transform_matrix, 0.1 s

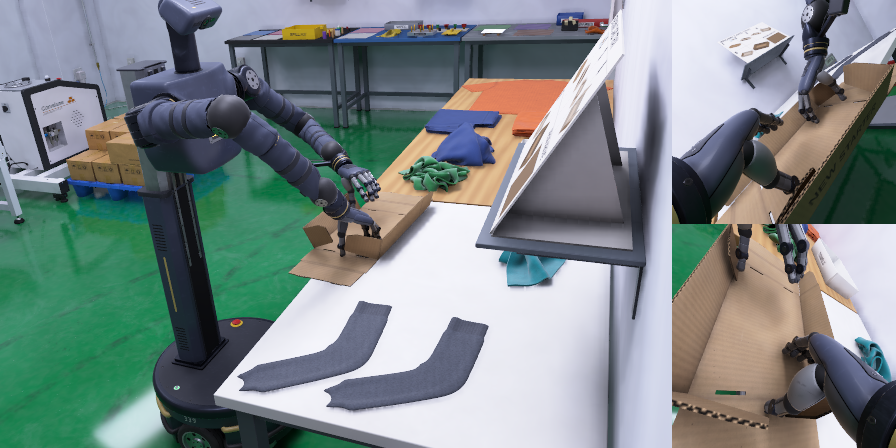R 551 -71 816, 1 0 -100, 47 88 0, 82, tips 15 0 125, 21 95 126, 3 99 124, -13 97 121, -27 96 107. L 502 106 863, 43 -36 -83, -63 54 -56, 96, tips 18 8 123, 21 -106 124, 4 -106 125, -12 -107 121, -28 -105 102. Base. Camera 1114 -1431 1575, -37 82 -42, 92 38 -8
right matrix: -0.882 0.472 0.009 0.551 0.472 0.882 -0.004 -0.071 -0.010 0.001 -1.000 0.816; gripper: 0.082; thumb: 0.015 0.000 0.125; index: 0.021 0.095 0.126; middle: 0.003 0.099 0.124; ring: -0.013 0.097 0.121; little: -0.027 0.096 0.107
left matrix: -0.643 -0.633 0.432 0.502 -0.766 0.535 -0.356 0.106 -0.006 -0.560 -0.829 0.863; gripper: 0.096; thumb: 0.018 0.008 0.123; index: 0.021 -0.106 0.124; middle: 0.004 -0.106 0.125; ring: -0.012 -0.107 0.121; little: -0.028 -0.105 0.102
base: 0.000 0.000 0.000

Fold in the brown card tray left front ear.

right matrix: -0.883 0.470 -0.015 0.548 0.470 0.882 -0.030 -0.074 -0.001 -0.034 -0.999 0.805; gripper: 0.067; thumb: 0.015 0.002 0.125; index: 0.020 0.093 0.126; middle: 0.004 0.094 0.126; ring: -0.013 0.096 0.121; little: -0.028 0.097 0.105
left matrix: -0.643 -0.634 0.430 0.512 -0.766 0.535 -0.356 0.110 -0.004 -0.558 -0.830 0.862; thumb: 0.019 0.009 0.123; index: 0.021 -0.105 0.124
